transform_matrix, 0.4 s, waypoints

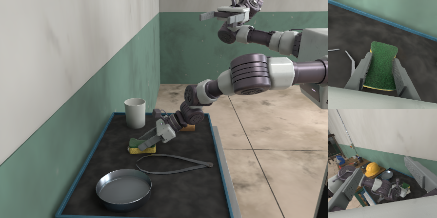R 489 2 454, 63 77 -7, 77 -63 4, 104. L 754 134 20, 83 8 -56, 10 -99 0, 47. Camera 614 1030 541, 5 -92 -39, -100 -5 -1
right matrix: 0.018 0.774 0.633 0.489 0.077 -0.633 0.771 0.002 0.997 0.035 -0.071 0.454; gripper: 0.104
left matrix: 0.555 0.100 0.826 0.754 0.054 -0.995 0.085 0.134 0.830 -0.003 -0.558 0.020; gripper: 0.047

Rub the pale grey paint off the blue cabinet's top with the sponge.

right matrix: 0.017 0.774 0.633 0.488 0.078 -0.632 0.771 0.002 0.997 0.036 -0.071 0.454
left matrix: 0.563 0.100 0.821 0.769 0.053 -0.995 0.085 0.135 0.825 -0.004 -0.565 0.015; gripper: 0.046
